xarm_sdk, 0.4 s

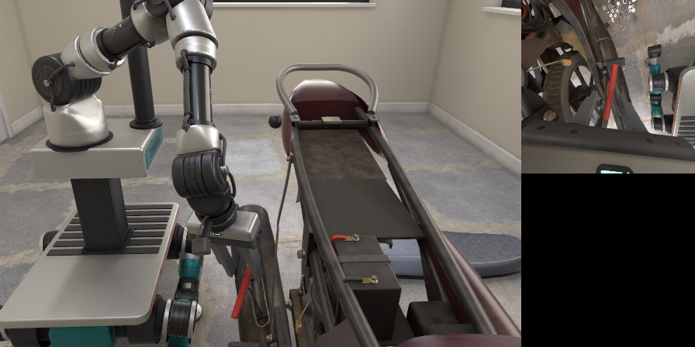R 335 408 614, -27 24 -93, -41 -90 -12, 50. Camera 988 416 1145, -90 3 -43, 4 100 0
arm.set_servo_cartesian([335.1, 408.0, 614.4, -172.9, 20.0, -22.2])
arm.set_gripper_position(333)

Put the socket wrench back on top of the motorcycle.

arm.set_servo_cartesian([340.7, 394.0, 614.8, -152.4, 25.1, -16.7])
